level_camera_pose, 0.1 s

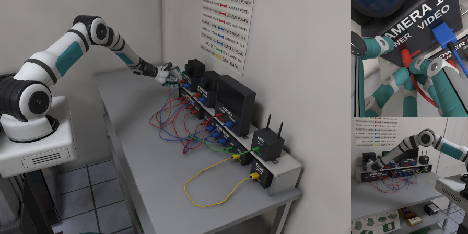R 14 599 1333, 82 48 31, -44 88 -19, 32, tips 0 -44 147, 9 0 146, 7 12 149, -7 12 149, -9 0 146. Base. Camera 755, 0 53 85, 100 0 0
R503650583582548531456588481032t500500500i500500500m500500500r500500500l500500500 B500500500

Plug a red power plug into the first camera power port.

R505650584582548531456588481017i490496496m498494497r502494497l518493491
